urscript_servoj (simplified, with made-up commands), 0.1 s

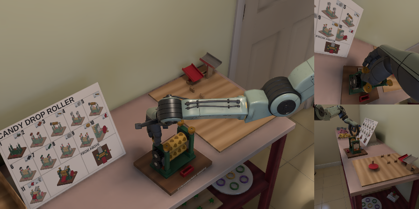R joints -50 43 51 -37 -91 84, 604 442 172, 0 0 -100, 81 -59 0, 25, tips 20 35 148, 32 79 150, 8 79 150, -13 52 67. Torso joints 829. Base. Camera -197 1321 1358, 51 -56 -66, -74 -67 0
servoj([-0.8795, 0.7510, 0.8978, -0.6447, -1.5949, 1.4715])
rq_move(200)
set_thumb([0.020, 0.035, 0.148])
set_index([0.032, 0.079, 0.150])
set_middle([0.008, 0.079, 0.150])
set_ring([-0.013, 0.052, 0.067])
set_torso([0.829])
set_base([0.000, 0.000, 0.0000])

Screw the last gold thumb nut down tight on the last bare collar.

servoj([-0.8619, 0.6435, 1.0948, -0.6060, -1.5088, 1.2021])
rq_move(198)
set_thumb([0.020, 0.034, 0.148])
set_base([0.000, 0.000, 0.0002])
